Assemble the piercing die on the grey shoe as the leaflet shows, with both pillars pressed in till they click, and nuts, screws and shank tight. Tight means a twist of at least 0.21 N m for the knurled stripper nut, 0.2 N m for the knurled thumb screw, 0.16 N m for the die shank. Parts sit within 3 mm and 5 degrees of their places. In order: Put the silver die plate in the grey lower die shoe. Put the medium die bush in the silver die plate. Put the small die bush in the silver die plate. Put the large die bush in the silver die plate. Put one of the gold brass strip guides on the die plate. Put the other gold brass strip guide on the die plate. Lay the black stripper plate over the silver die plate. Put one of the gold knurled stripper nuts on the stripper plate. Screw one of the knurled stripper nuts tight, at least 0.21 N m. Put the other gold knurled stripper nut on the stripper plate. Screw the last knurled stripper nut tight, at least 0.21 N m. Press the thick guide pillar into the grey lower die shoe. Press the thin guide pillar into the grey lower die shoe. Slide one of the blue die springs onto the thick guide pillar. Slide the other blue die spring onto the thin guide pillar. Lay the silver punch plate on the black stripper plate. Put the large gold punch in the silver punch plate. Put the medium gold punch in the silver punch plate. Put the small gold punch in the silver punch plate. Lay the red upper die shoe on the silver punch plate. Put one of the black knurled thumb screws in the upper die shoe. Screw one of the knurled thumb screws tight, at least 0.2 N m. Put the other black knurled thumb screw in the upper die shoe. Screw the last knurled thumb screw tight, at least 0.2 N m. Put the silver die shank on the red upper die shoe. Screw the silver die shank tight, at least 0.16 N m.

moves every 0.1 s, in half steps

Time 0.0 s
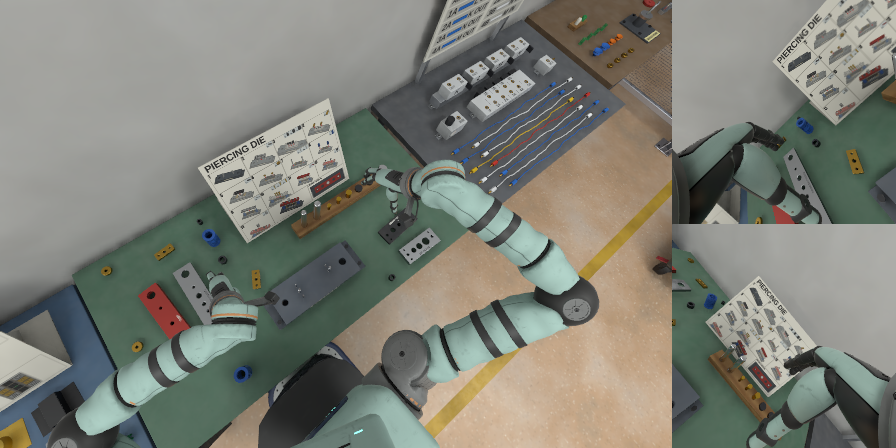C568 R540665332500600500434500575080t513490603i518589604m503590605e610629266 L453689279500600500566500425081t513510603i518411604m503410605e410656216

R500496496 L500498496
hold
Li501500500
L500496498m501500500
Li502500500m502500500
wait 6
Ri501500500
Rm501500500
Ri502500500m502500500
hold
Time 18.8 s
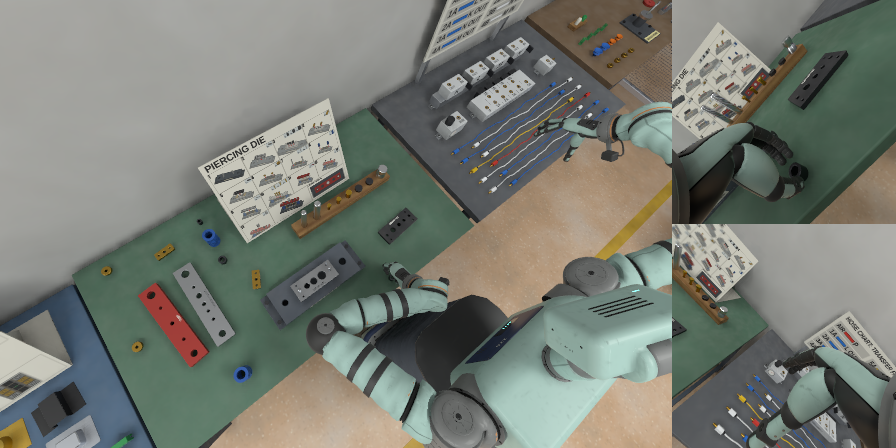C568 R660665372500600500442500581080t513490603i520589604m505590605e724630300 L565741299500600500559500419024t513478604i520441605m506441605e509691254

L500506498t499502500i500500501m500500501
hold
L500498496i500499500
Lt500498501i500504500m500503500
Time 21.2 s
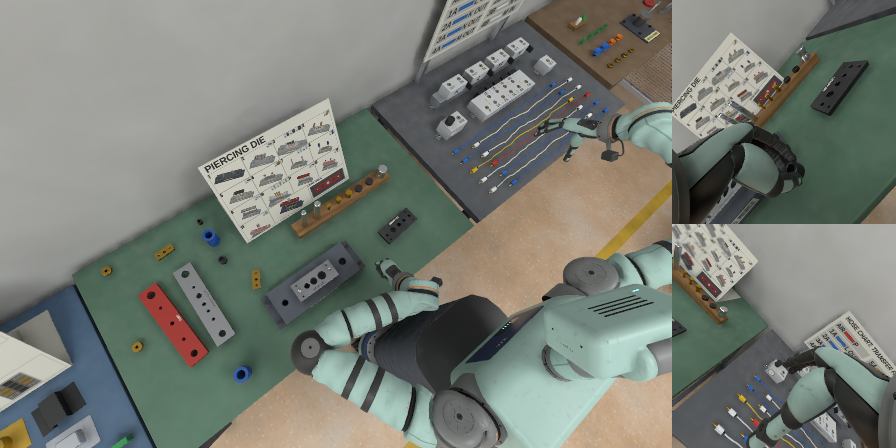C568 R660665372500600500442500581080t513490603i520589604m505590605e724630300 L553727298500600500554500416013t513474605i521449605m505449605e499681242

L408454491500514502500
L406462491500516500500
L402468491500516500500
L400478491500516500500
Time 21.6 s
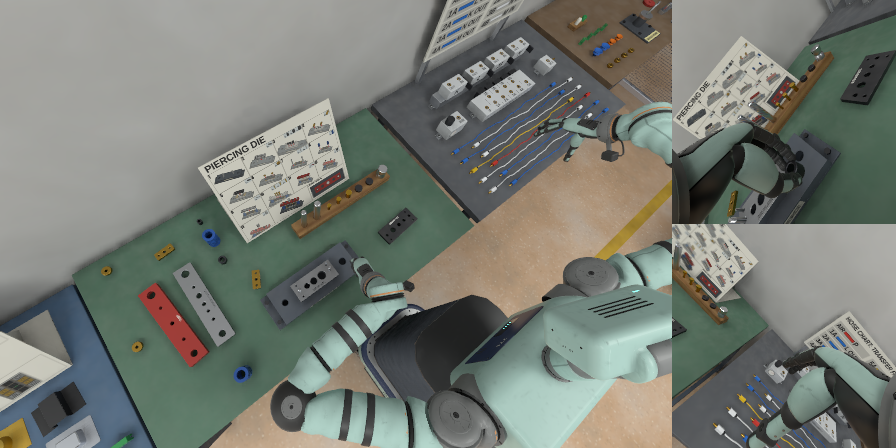C568 R660665372500600500442500581080t513490603i520589604m505590605e724630300 L532718296500600500543500410013t513474605i521449605m505449605e492675219

L400488491500516500500
L400502491500516502500
L404514491502516502500
L422534493502512500500
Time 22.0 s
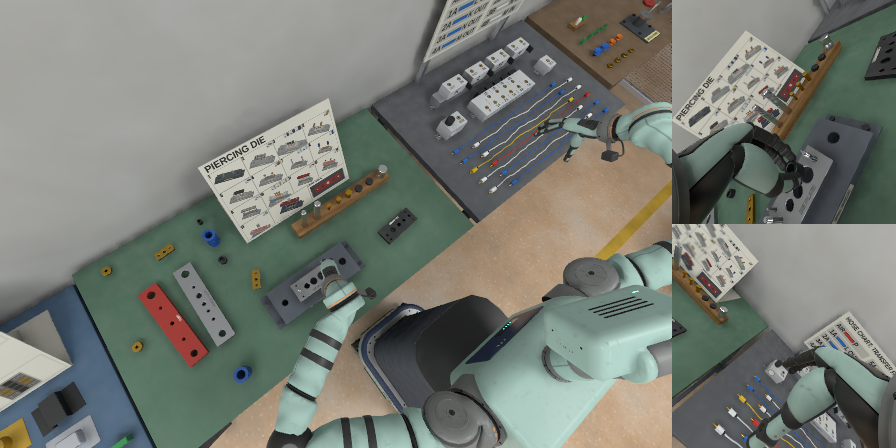C568 R660665372500600500442500581080t513490603i520589604m505590605e724630300 L510719295500600500532500405013t513474605i521449605m505449605e492672202

L446548494500508500500
L470544496500506502500t500489496i498507498m501505498
L490532498
L500516498
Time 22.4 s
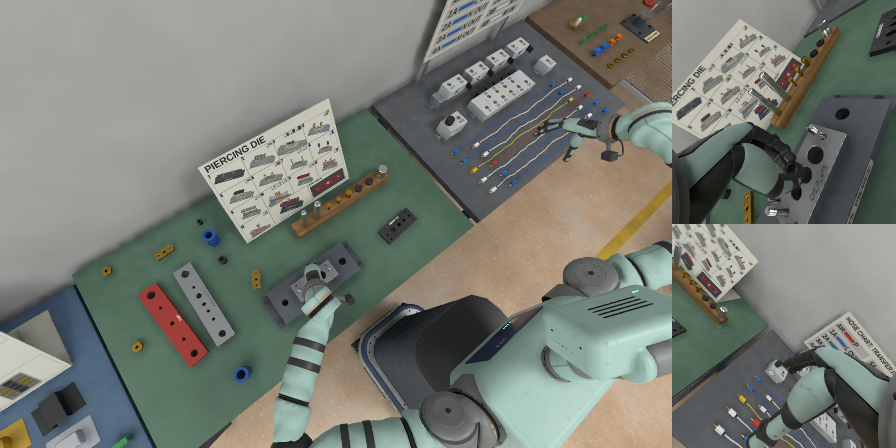C568 R660665372500600500442500581080t513490603i520589604m505590605e724630300 L502728294499600500528500404013t512474604i520449605m506449605e493676199

L502502498
hold
hold
L502502498
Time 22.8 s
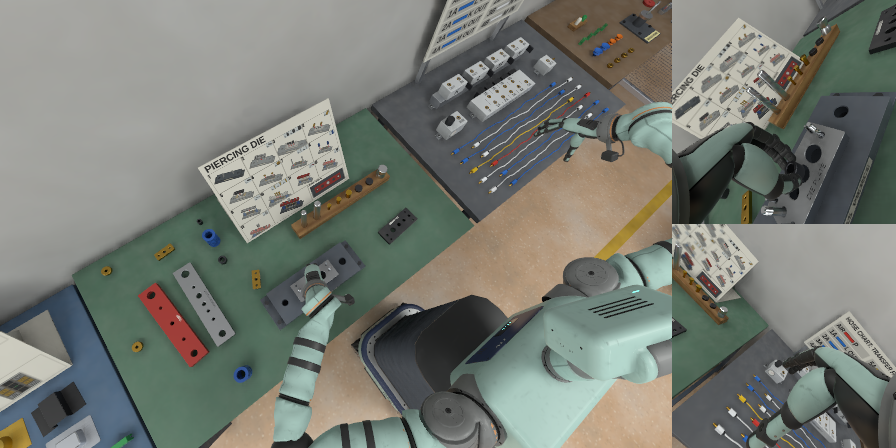C568 R660664372500600500442500581080t513490603i520589604m505590605e724630300 L502729294499600500528501404013t512474604i520449605m506449605e493676199

L504506498
L502508498
L500508500
L500510498
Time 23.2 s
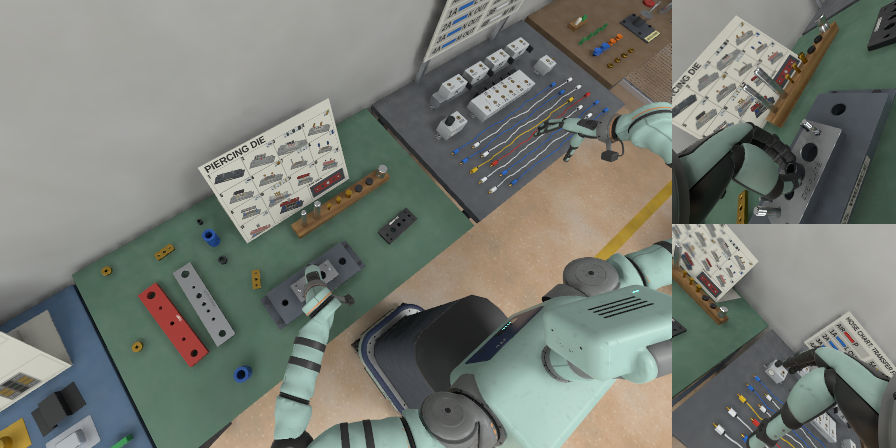C568 R660665372500600500442500581080t513490603i520589604m505590605e724630300 L502732294499600500528501404013t512474604i520449605m506449605e493678200

L502510498
L502506498
hold
hold
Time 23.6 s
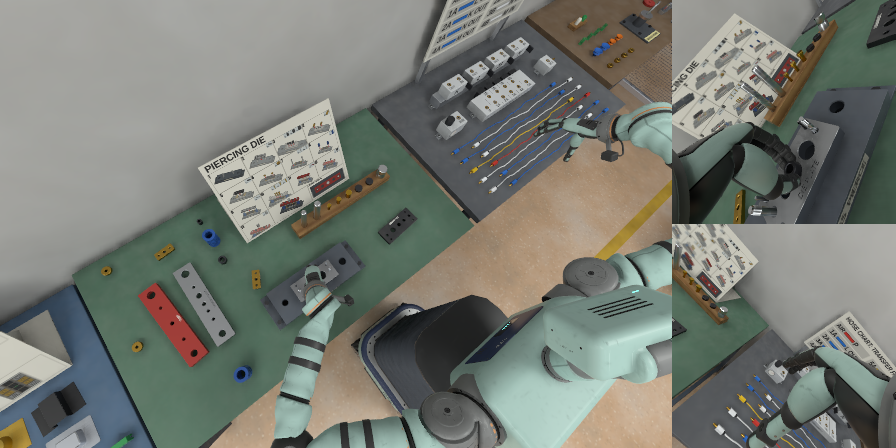C568 R660665372500600500442500581080t513490603i520589604m505590605e724630300 L502733294499600500528500404013t511474604i520449605m506448605e493679200

hold
Lt502492498i499505498m499504498
Lt501497500i500502500m500502500
L502496498t500501500i500499500m500499500
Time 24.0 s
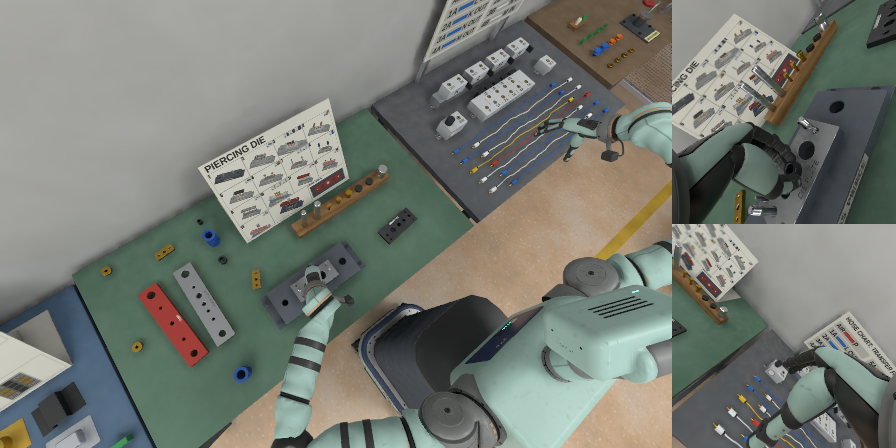C568 R660664372500600500442500581080t513490603i520589604m505590605e724630300 L502733294499600500528501404014t512475604i520449606m506448606e493679200

Li500499500m501498500
Lt500502500i500498500m500498500
L500496498t500502500i500497500m500497500
Lt500506500i500493500m500494500
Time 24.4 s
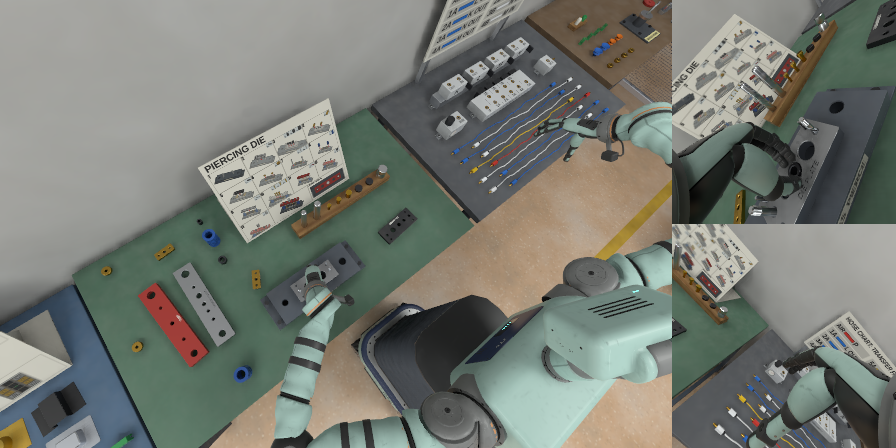C568 R660665372500600500442500581080t513490603i520589604m505590605e724630300 L502733294499600500528500404019t511477604i520446606m506445606e493679200

Lt501504500
hold
Lt501501500m499499500
L502494498
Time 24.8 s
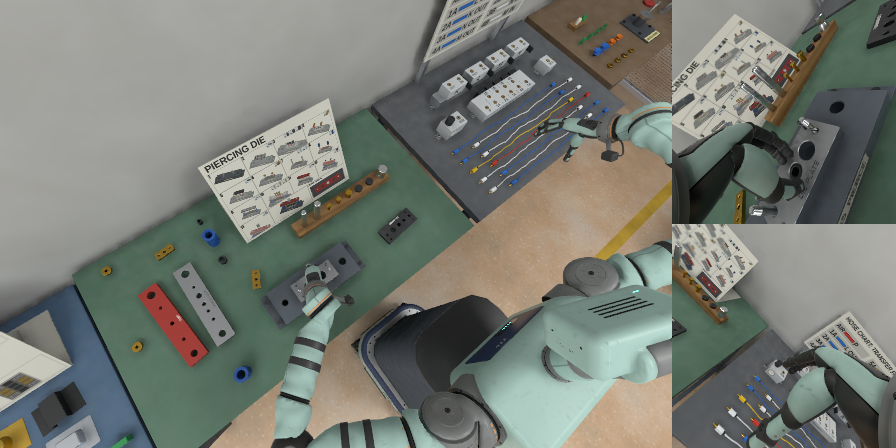C568 R660665372500600500442500581080t513490603i520589604m505590605e724630300 L502733294499600500528500404028t512480604i520440606m506440606e493679200

L502480498
L500460498
L500438498
L502426498
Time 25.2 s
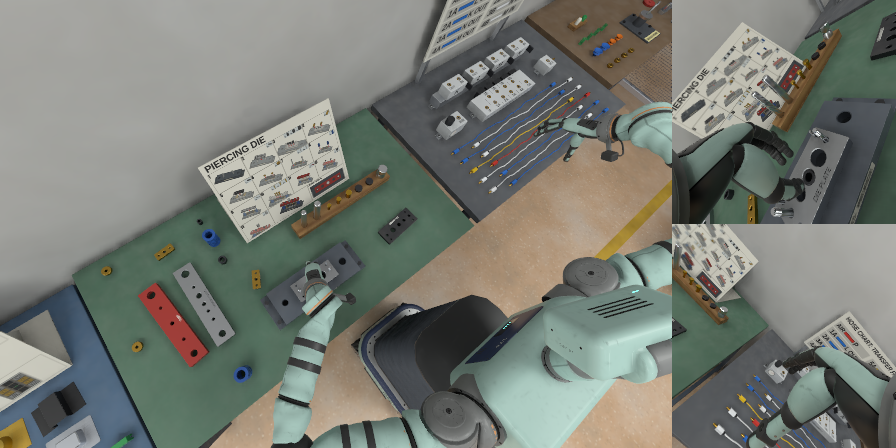C568 R660664372500600500442500581080t513490603i520589604m505590605e724630300 L502723294499600500528501404028t512481604i520440606m505440606e492674199

L502434498
L502454498
L500474498
hold
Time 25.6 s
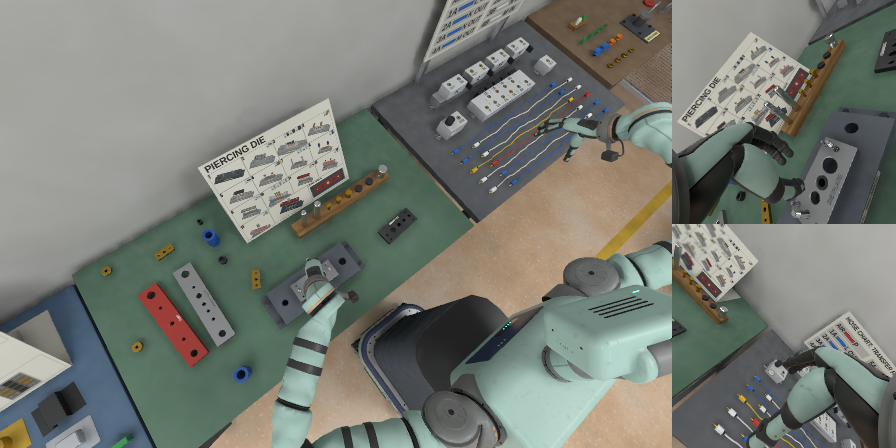C568 R660665372500600500442500581080t513490603i520589604m505590605e724630300 L502715294499600500528501404028t512481604i520440606m505440606e492669199

hold
hold
B501502500
B505510500
B510521501
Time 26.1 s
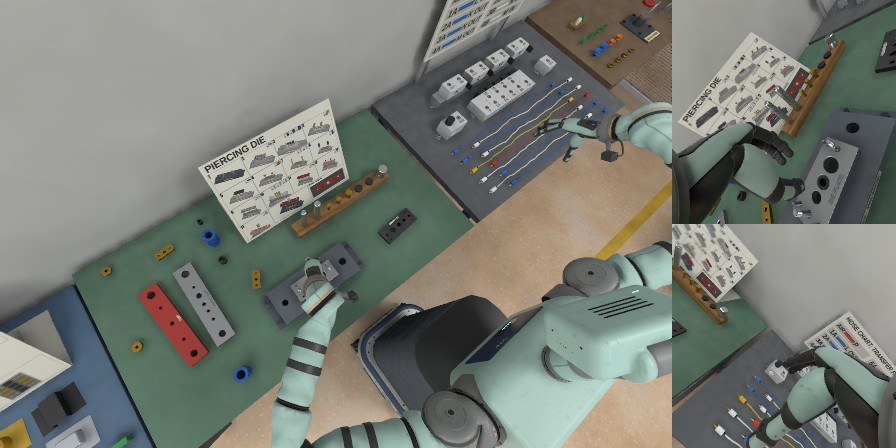C568 R659665372500600500442500581080t513490603i520589604m505590605e722630299 L502714294499600500528501404028t512481604i520440606m505440606e490669199

B515532501
B519541501
B523549502
B526554502
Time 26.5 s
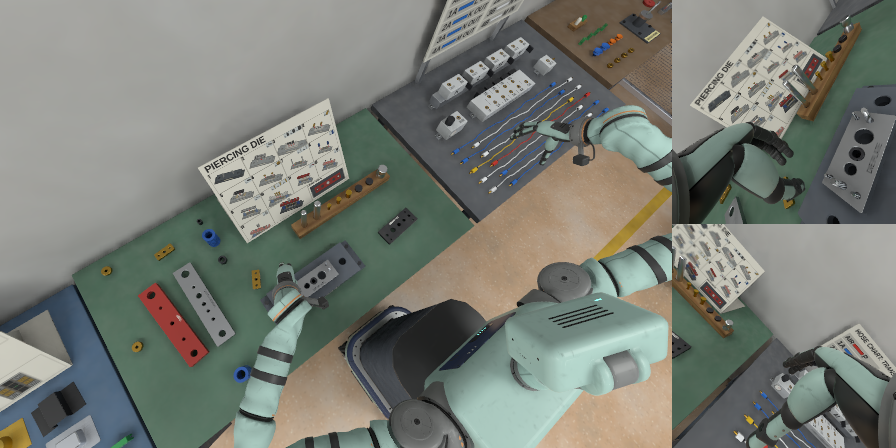C568 R638665368500600500441500581080t513490603i520589604m505590605e702629297 L481715290499600500528501404028t512481604i520440606m505440606e472669194

B527557502
B527557502
B526555502
B524552502
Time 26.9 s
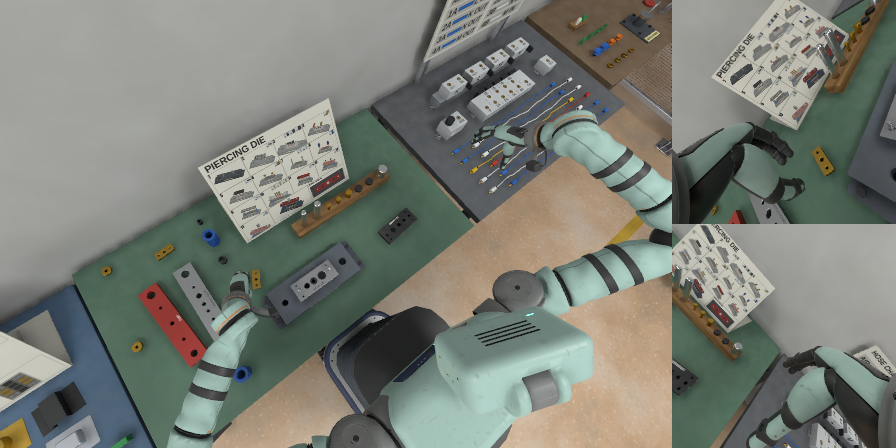C568 R610664363500600500441500581080t513490603i520589604m505590605e675630292 L454715284499600500529500404028t512481604i520440606m505440606e445669189

B521546502
B518538501
B513528501
B508518501
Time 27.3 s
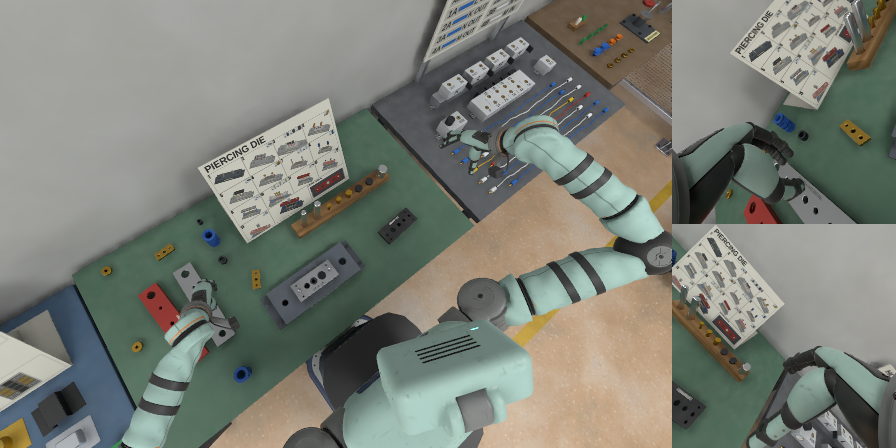C568 R590664359501600500440500580080t513490603i520589604m505590605e657629288 L434715279500600500529501404028t512481604i520440606m505440606e427669184

hold
hold
hold
hold
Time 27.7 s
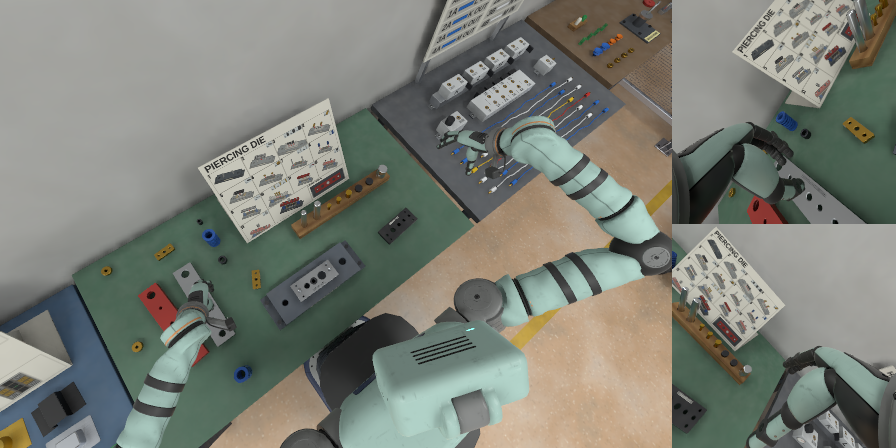C568 R590665359500600500440500580080t513490603i520589604m505590605e655629288 L434714279499600500529501404028t512481604i520440606m505440606e425669184

hold
hold
hold
hold
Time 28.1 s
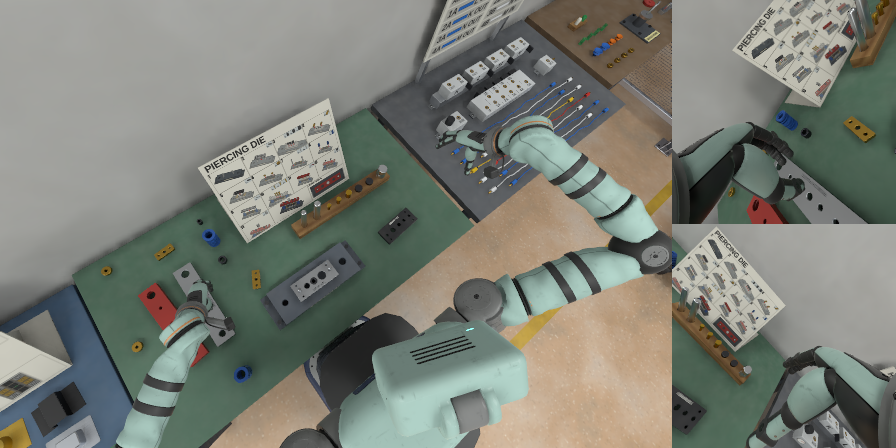C568 R589664359500600500440500580080t513490603i520589604m505590605e654630288 L433715279499600500529500404028t512481604i520440606m505440606e425669184

hold
hold
L500496498
R498504498 L500496498
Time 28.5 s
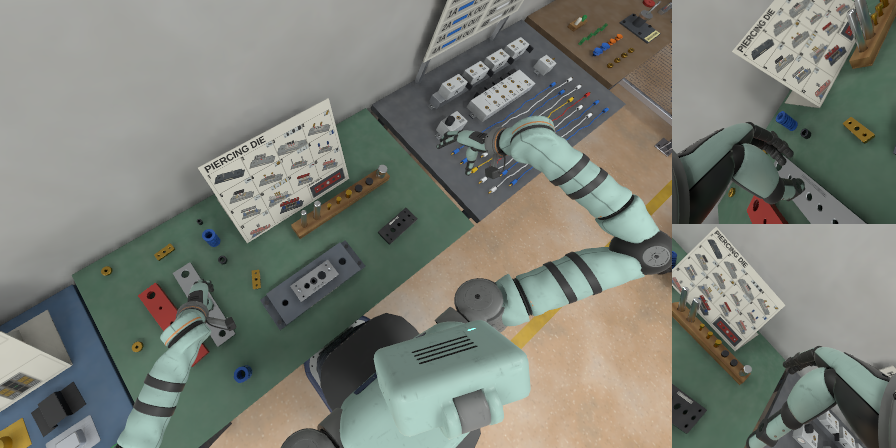C568 R590665359500600500440500580080t513490603i520589604m505590605e655630288 L434715279499600500529500404028t512481604i520440606m505440606e425669184

R498514500e492506498 L500496498e498506502
R500522500e488514494 Le496512502
R500528500e488524494 L500496498e496516502
R500528498500500500500e488528494 Le496516502
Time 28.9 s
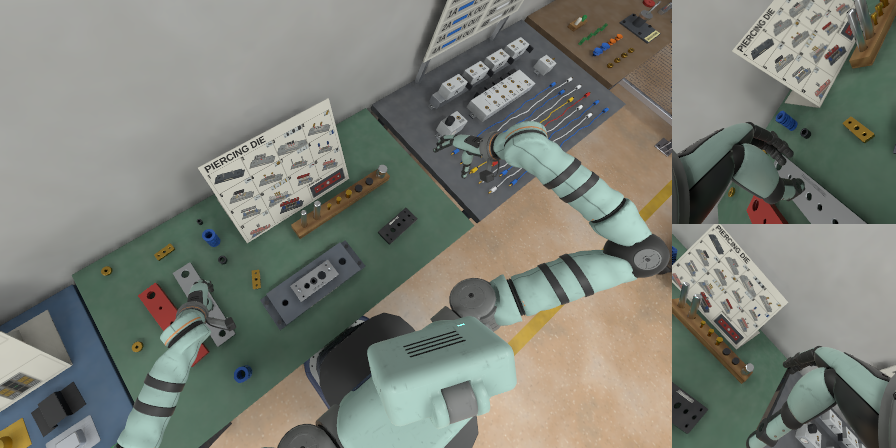C568 R589670360500600500440500580080t513490603i520589604m505590605e653632287 L433715279499600500529501404028t512481604i520440606m505440606e424671184

R502532498e488532494 Le496518502
R502530498e490532494 Le496520502
R502526496e492532496 L502496498e496520504
R502522494e494528496 Le496516504
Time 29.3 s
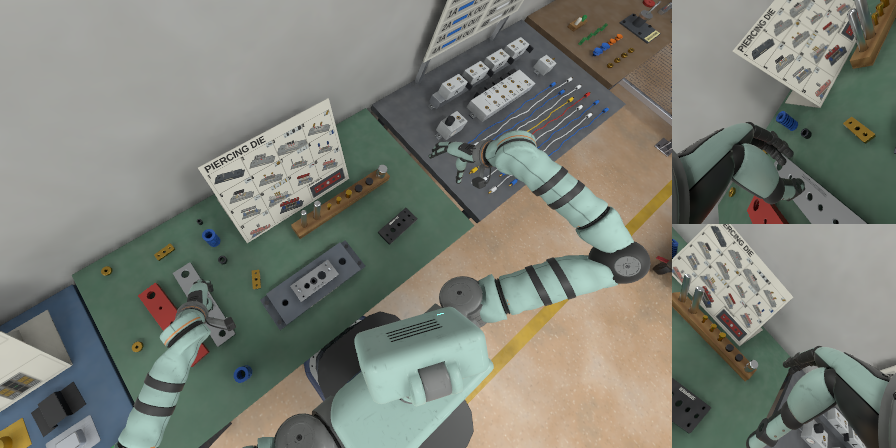C568 R589677360500600500440500580080t513490603i520589604m505590605e651639285 L433715279499600500529501404028t512481604i520440606m505440606e424675184

R504516496e494520496 L500498498e498512504
R504506496e496512498 L500498498e498508504
hold
R502496496
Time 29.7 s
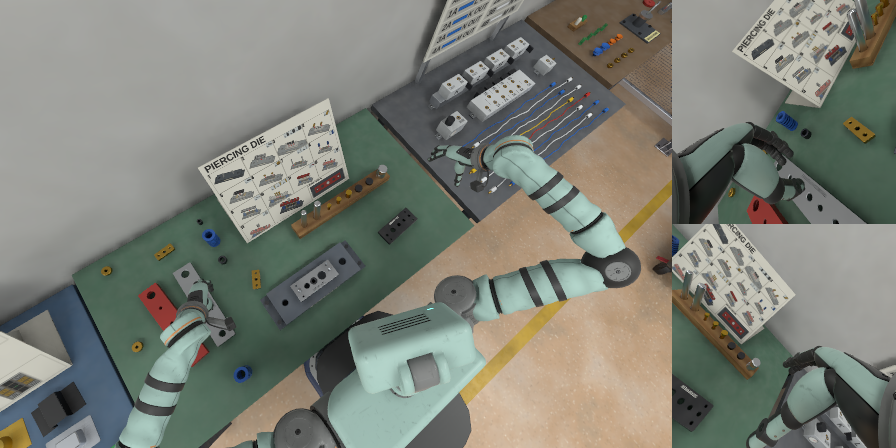C568 R590680359500600500440500580080t513490603i520589604m505590605e650642284 L434715279499600500529501404028t512481604i520440606m505440606e423677184

hold
hold
hold
L498486508t500501500i500499500m500499500
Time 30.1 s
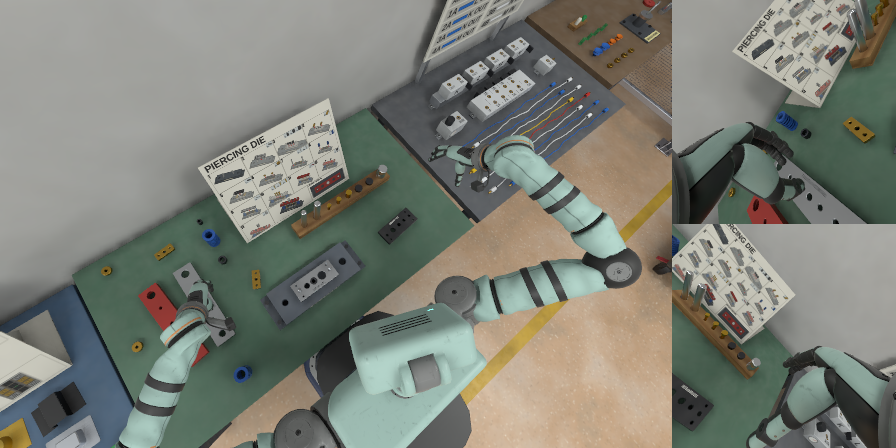C568 R590680359500600500440500580080t513490603i520589604m505590605e650642284 L434715279499600500529501404028t512481604i520440606m505440606e423676184

L492474520
L484474544
L475480568
L471488584
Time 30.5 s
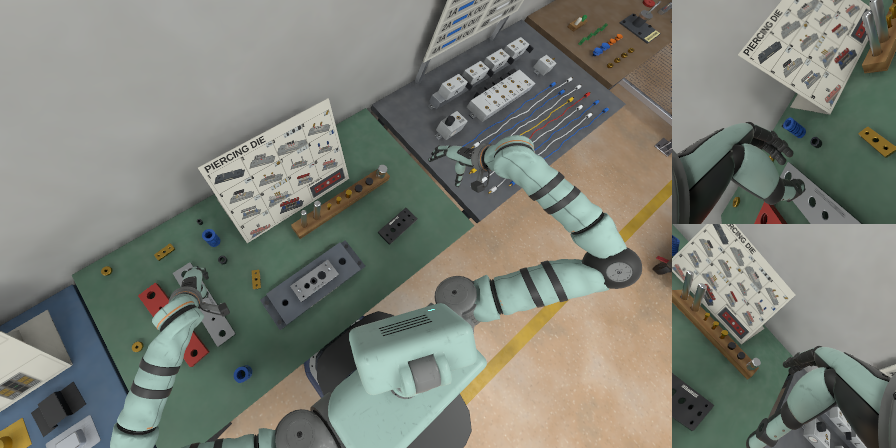C568 R590680359500600500440500580080t513490603i520589604m505590605e650642284 L430710289500600500529500404029t512481604i521439606m505439606e421679195

L469496590
L469504592
L469510590
L469516588502502500500
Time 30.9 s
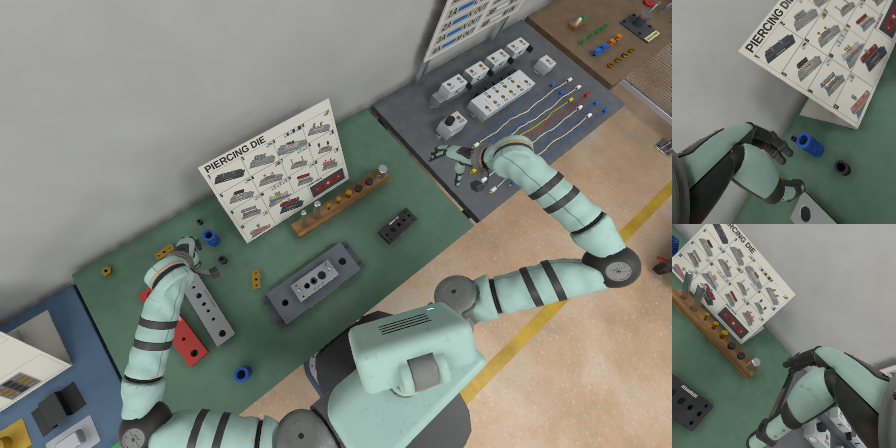C568 R590680359501600500440501580080t513490603i520589604m505590605e650642284 L423711309500600499529499404030t512481604i521439606m505439606e421684215

L469520588
R500498498 L469526588
L469532586
L469540582
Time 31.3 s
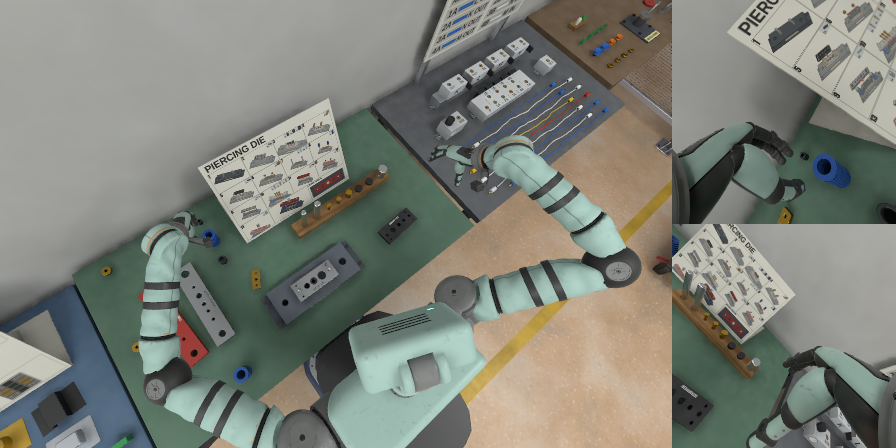C568 R590680359501600500440501580080t513490603i520589604m505590605e650642284 L416717328501600499528499404030t512481604i521439606m505439606e427689234

L471548576
L477556562
L484560546
L490550526
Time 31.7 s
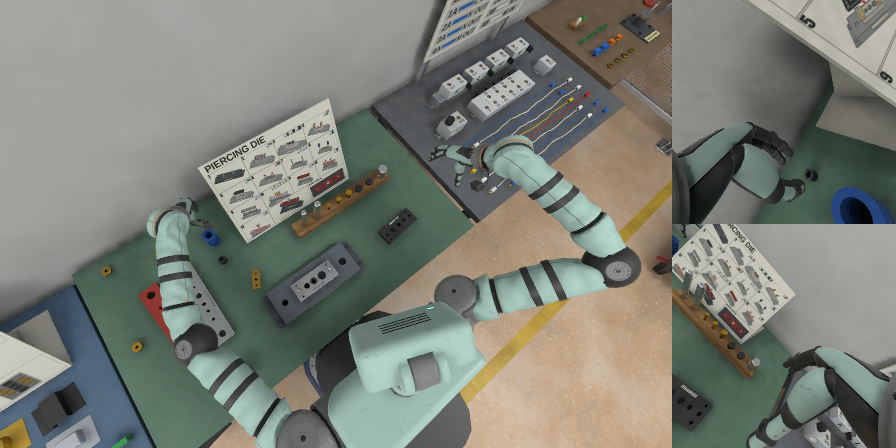C568 R590680359500600500440501580080t513490603i520589604m505590605e650642284 L410729343501600499528499404030t512481604i521439606m505439606e438692251

L494536508
L498518500
hold
L500498496
